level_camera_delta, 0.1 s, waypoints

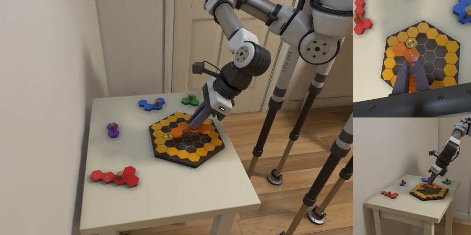R 67 461 547, -51 86 1, 0 -1 100, 12. Camera 1390, 3 63 77, 100 -4 0

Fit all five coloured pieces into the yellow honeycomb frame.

R499502538500512500488
